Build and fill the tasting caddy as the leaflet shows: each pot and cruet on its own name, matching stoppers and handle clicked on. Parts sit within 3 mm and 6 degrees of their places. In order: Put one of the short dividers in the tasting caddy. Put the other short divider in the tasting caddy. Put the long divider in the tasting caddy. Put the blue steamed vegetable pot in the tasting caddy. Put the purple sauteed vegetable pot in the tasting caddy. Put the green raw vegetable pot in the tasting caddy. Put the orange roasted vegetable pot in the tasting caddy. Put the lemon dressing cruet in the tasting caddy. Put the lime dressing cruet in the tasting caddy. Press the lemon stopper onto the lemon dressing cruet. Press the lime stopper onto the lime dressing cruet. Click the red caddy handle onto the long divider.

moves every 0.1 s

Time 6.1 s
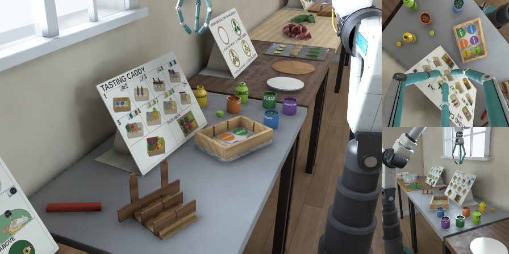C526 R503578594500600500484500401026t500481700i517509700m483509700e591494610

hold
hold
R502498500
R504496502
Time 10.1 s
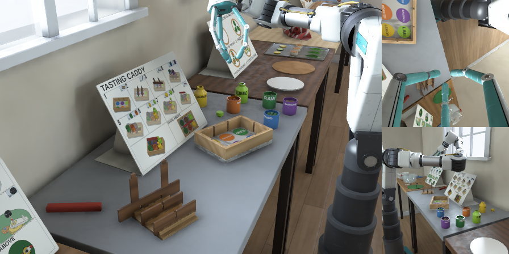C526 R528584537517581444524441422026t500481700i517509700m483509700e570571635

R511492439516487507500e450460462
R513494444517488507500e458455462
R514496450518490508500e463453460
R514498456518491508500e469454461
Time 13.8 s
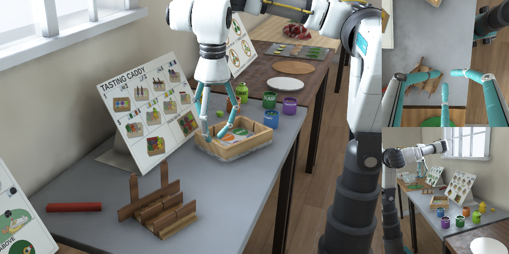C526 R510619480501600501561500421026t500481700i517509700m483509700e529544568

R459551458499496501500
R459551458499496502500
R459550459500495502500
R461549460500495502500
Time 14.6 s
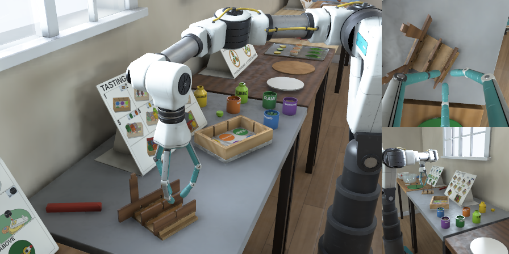C526 R488647458501600500567499426026t500481700i517509700m483509700e527564538

R491513489
R494508493
R497504496
hold
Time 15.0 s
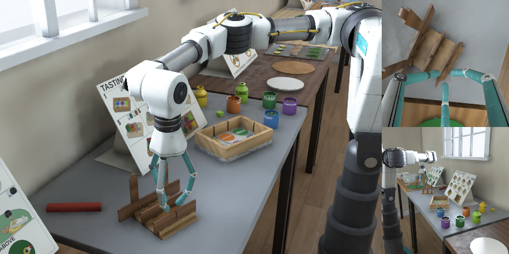C526 R486650456500600500568500427026t500481700i517509700m483509700e528566534

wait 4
R501499500
R501499501
hold
hold
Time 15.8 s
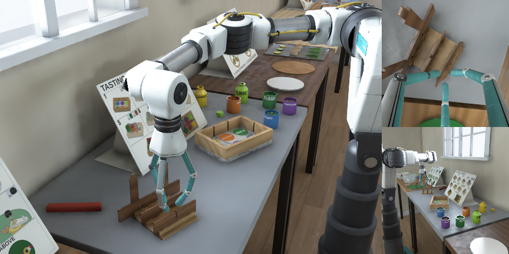C526 R486650456500600500568500427026t500481700i517509700m483509700e528566534

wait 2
R501504499
R501509499501500500500
R501516499
R500520499t500504500i497499500m503499500
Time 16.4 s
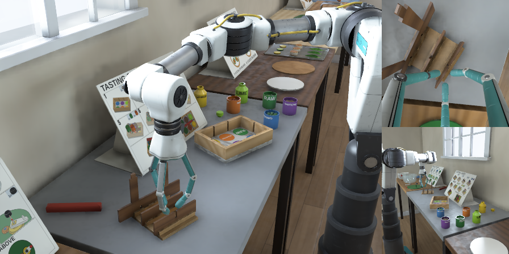C526 R486652456500600500568500427026t500481700i517509700m483509700e528568533

R500521499t500506500i495497500m505497500
R501520500t500506500i495497500m505497500
R501515500t500506500i495497500m505497500
R501510500500499500500t500506500i495497500m505497500
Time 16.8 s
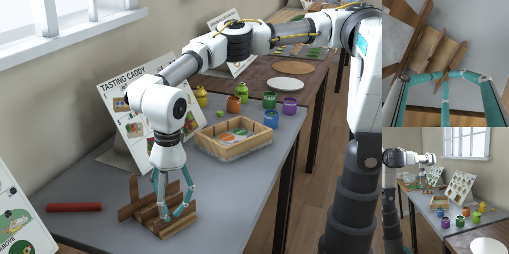C526 R486659456500600501568501427013t500488700i511506700m489506700e529571532

R501506499t500506500i495497500m505497500
Rt500501500i499500500m505497500
Rt500506498i495496498m505496498
Rt500514494i485490493m514491493
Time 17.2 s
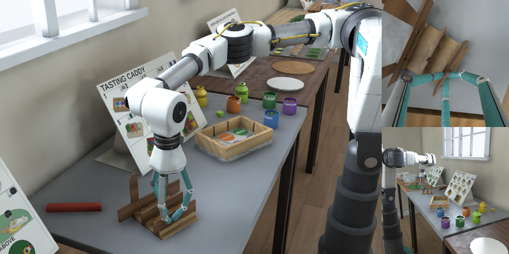C526 R486661456500600501569500427006t500490700i508505700m493505700e529572532

Rt500522490i476485487m522485487
Rt500524489i476483487m523483487
Rt500522491i476484487m524484487
hold
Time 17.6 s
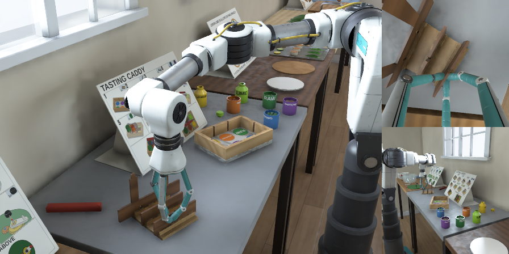C526 R486661456500600501569500427000t500493699i504505698m496505698e529572532

hold
R501492500
R502485500
R503475503500497500500
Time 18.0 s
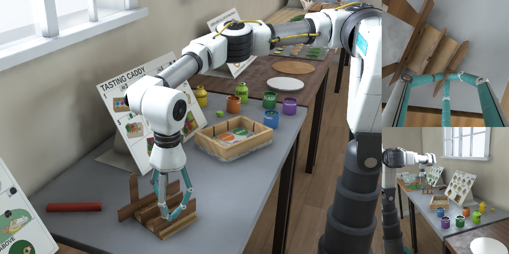C526 R485659456500600501569500427000t500493699i504505698m496505698e529571532

R505467507500492500500
R509462520500486500500
R515460534500481500500
R522463549500477500500
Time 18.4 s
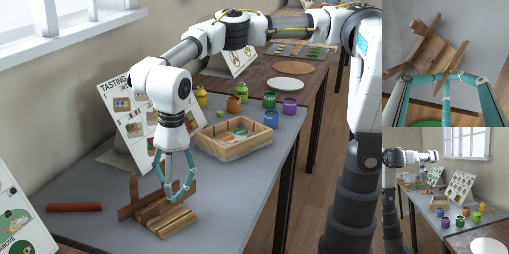C526 R488648462500600500579501438000t500493699i504505698m496505698e527565539

R526468560500475499500
R529474566500474499500
R531479569501473499500
R532482569501473499500
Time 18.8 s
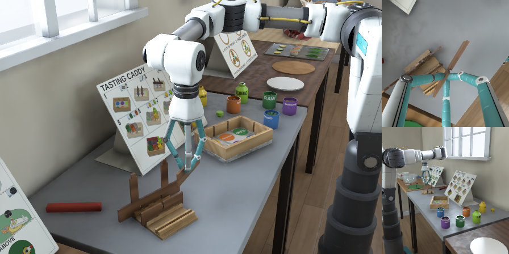C526 R497640482499600500593501462000t500493699i504505698m496505698e527558563

R532485569501473499500
R532486569501473499500
R533488569501473499500
R534488569501473499500
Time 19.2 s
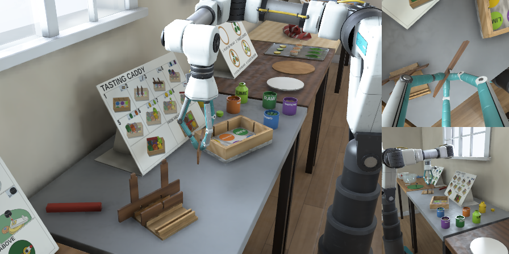C526 R506635504499600500600501491000t500493699i504505698m496505698e532555586

R534489569501473499500e533493569
R534491568501473498500
R535495568501473498500
R535502567501473498500
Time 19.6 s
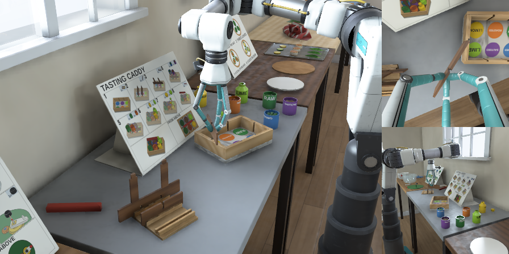C526 R517633526500600500598500520000t500493699i504505698m496505698e543553607

R535509566500473499500
R534517564500473499500
R532521561500474499500
R528522553501477500500e550512544
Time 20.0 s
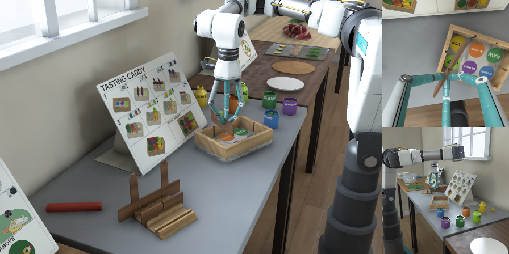C526 R527638546500600500588500547000t500493699i504505698m496505698e559557626

R523520544501481500500
R517516532501485500500
R513512523501489499500
R508508514501493499500
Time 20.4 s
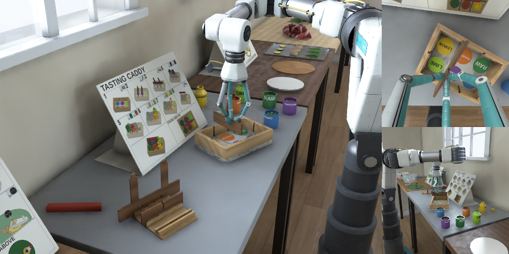C526 R532644557500600500579500561000t500493699i504505698m496505698e570560635

R505505509501496500500
hold
R502501501500499500500
hold
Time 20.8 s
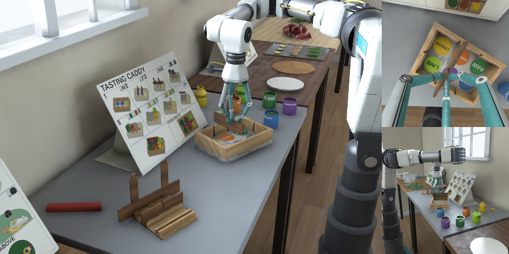C526 R533645559500600501578499563000t500493699i504505698m496505698e573561636

hold
R501499499
hold
R501499499
R500501498500500501500
R499504497499500502500
R499507496498500503500
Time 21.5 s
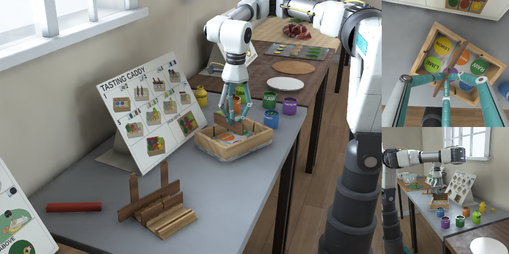C526 R533645559500600500578500563000t500493699i504505698m496505698e573561637

R499509497
R500510498
R500510498
R500509498
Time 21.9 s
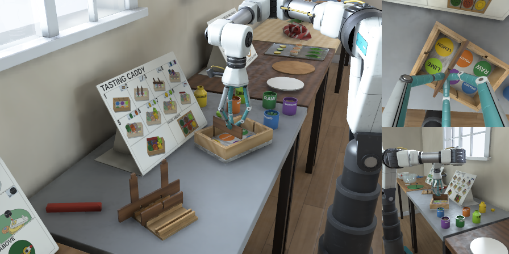C526 R532648558498600499578502563000t500493699i504505698m496505698e573563637

R501507499
R501504499
hold
hold
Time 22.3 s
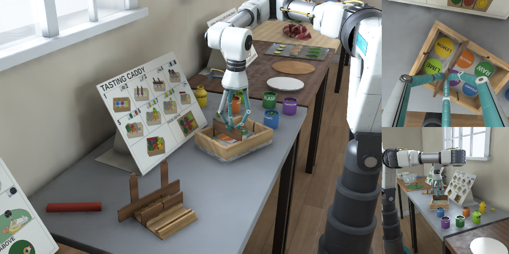C526 R532651558498600499578503563000t500493699i504505698m496505698e573564637

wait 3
R501499498
R500499497
hold
hold
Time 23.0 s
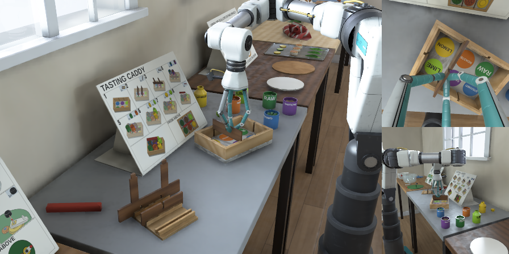C526 R532651558498600499578503563000t500493699i504505698m496505698e573564637

hold
R501504499
R501510499
R501517499
R501520499
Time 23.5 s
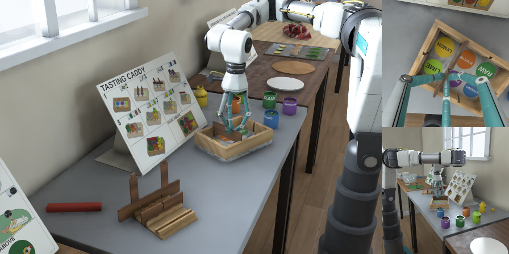C526 R532653558498600499578502563000t500493699i504505698m496505698e573565637

R501518498
R501513498t500516494i482488491m518488491
R501508498t500506498i494496497m506496497
R500504499t500499500i501500500m499500500
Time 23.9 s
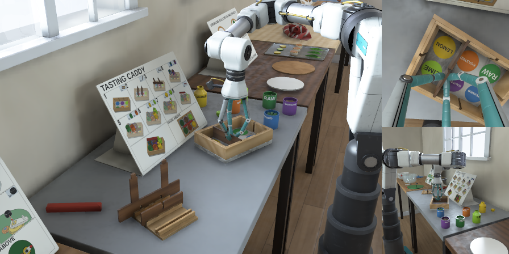C526 R532659558498600499578502563002t500493699i504506698m496506699e572568636

Rt500499500i501500500m499500500
R500500499t500498500i501500500m499500500
Rt500498500i502500500m498500500
Rt500494500i506502500m494502500
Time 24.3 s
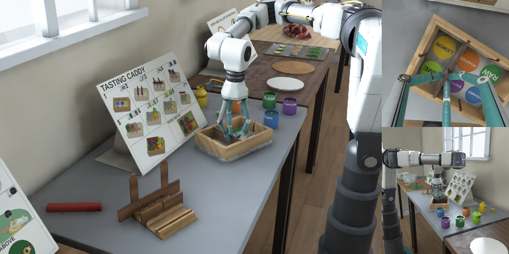C526 R532659558498600499578503563008t500489699i507507699m493507699e572568636

Rt500493500i509503500m491503500
Ri509502500m491502500
R501498499i504500500m496500500
R501493499i501499501
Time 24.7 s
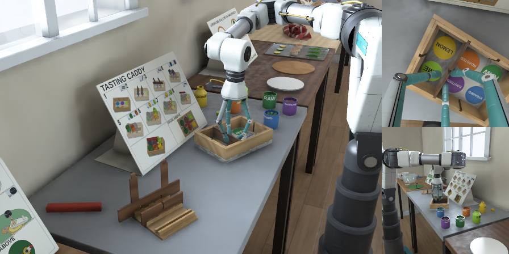C526 R532659558498600499578503563023t500483699i516509699m484509699e572568636

R501487498
R500483496500498500500e502491501
R498482493500496500500m500500501e499489500
R494480485500492500500
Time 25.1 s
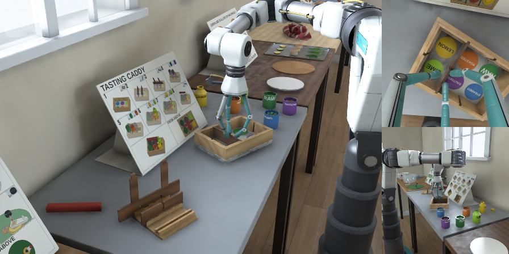C526 R532654557498600498576503565023t500483699i516509700m485509700e572566636

R489479477500488500500t500498500i501501499m499501500
R484475466500482500500i501500499
R481473459501478500500
R479471453501476500500m499500500
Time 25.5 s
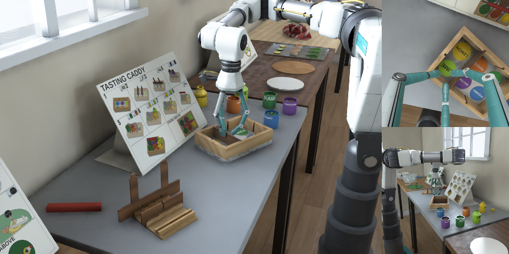C526 R527647547498600498563502578026t500481699i517510699m484510699e563562630

R479471450501475500500
R478472448500474500500
R479474447500474500500e463487458
R478476447500474500500
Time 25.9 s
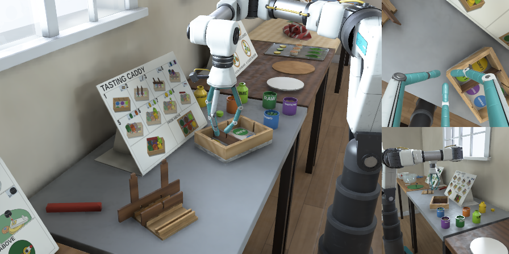C526 R520639532499600499539502592026t500481699i517510699m483510699e550559618

R478479446500474500500
R478482445500474500500
R477484444500474500500
R476487444500474501500
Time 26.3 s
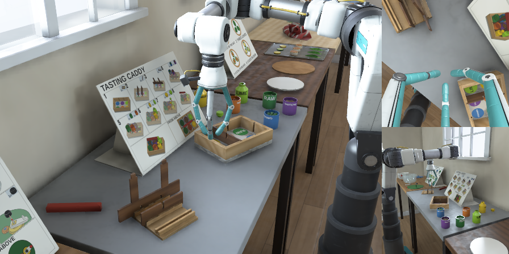C526 R512633515500600499512501599026t500481699i517510699m483510699e540556602

R476490444500474501500
R475494444500474501500
R474498444501474501500
R472503445501474501500
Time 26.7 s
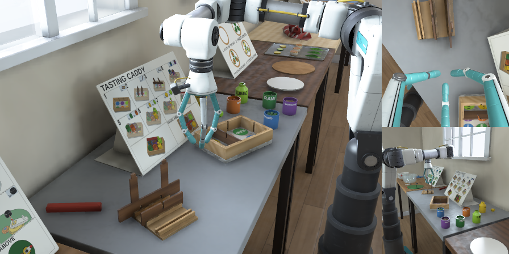C526 R504632498500600499484501599026t500481699i517510699m483510699e532556585

R470507447500474501500
R468513450500474501500
R467517453500474501500
R467524458500475501500
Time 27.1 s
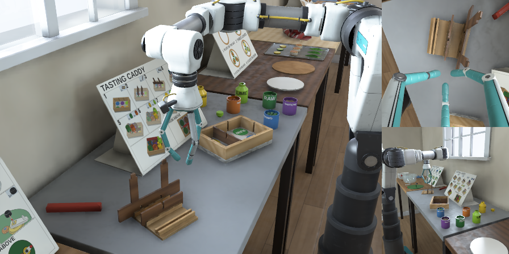C526 R495635484500600500460500592026t500481699i517510699m483510699e527559567

R468527463500476501500
R473529471500479501500
R479528479500482501500
R486523487500486501500
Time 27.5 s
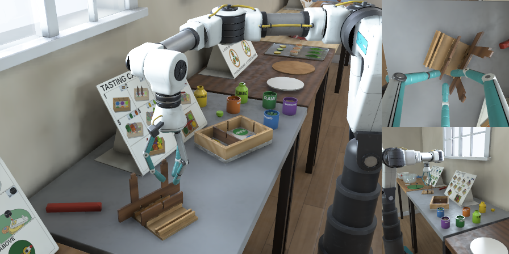C526 R485645474501600500438500578026t500481699i517510699m483510699e526564553

R492519493500490501500
R496513496500493501500
R499509498500496501500
hold
